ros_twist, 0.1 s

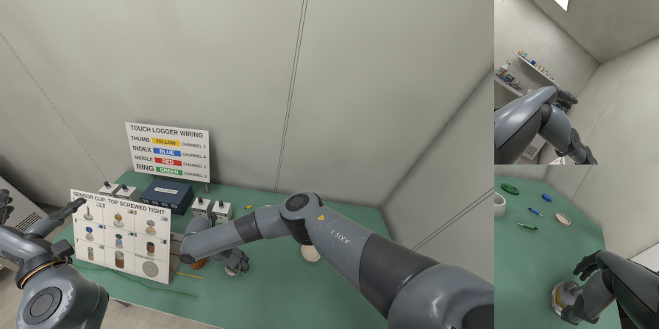R 416 2 46, -1 -1 -100, -46 -89 2, 62, tips 17 7 124, 27 86 124, 6 85 125, -13 40 66. L 429 387 469, 99 12 -3, 10 -92 -38, 96, tips 17 13 122, 29 -106 123, 6 -107 125, -18 -107 121. Base. Camera 134 -11 776, 75 -10 -65, -13 -99 0

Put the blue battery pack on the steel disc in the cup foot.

right_twist: {linear: {x: 0.005, y: -0.006, z: 0.168}, angular: {x: 0.03, y: -0.06, z: -0.17}}
right_gripper: {position: 0.069}
right_thumb: {thumb_x: 0.000, thumb_y: 0.000, thumb_z: 0.000}
right_index: {index_x: 0.000, index_y: 0.000, index_z: 0.000}
right_middle: {middle_x: 0.000, middle_y: 0.000, middle_z: 0.000}
right_ring: {ring_x: 0.000, ring_y: 0.000, ring_z: 0.000}
left_twist: {linear: {x: 0.000, y: 0.000, z: 0.000}, angular: {x: 0.00, y: 0.00, z: 0.00}}
left_gripper: {position: 0.096}
left_thumb: {thumb_x: 0.000, thumb_y: 0.000, thumb_z: 0.000}
left_index: {index_x: 0.000, index_y: 0.000, index_z: 0.000}
left_middle: {middle_x: 0.000, middle_y: 0.000, middle_z: 0.000}
left_ring: {ring_x: 0.000, ring_y: 0.000, ring_z: 0.000}
cmd_vel: {linear: {x: 0.000, y: 0.000}, angular: {z: 0.00}}
